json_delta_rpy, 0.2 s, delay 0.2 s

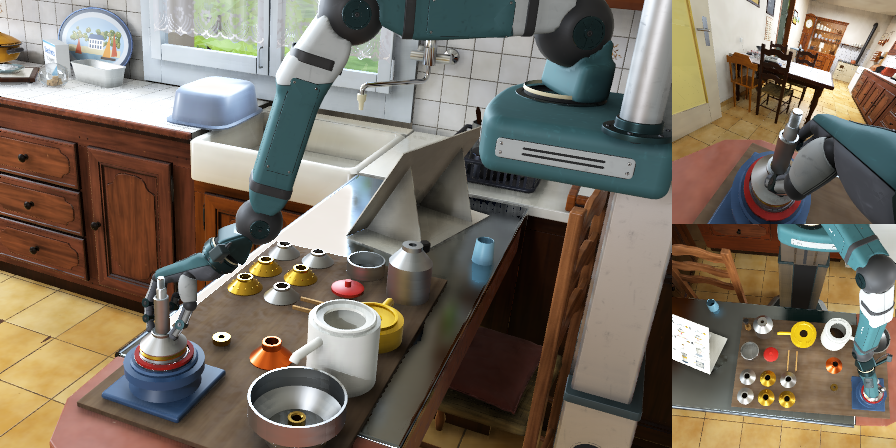R 579 350 126, 1 47 -88, 100 -2 0, 18, tips 16 24 124, 15 70 125, 6 44 65. Camera -49 1162 750, 35 -85 -39, -91 -40 6

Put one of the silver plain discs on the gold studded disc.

{"arm": {"grip": 0.21, "thumb": {"thumb_x": -0.2, "thumb_y": -4.3, "thumb_z": 0.2}, "index": {"index_x": -0.1, "index_y": 4.3, "index_z": 0.2}, "middle": {"middle_x": 0.0, "middle_y": 0.6, "middle_z": -1.3}}}
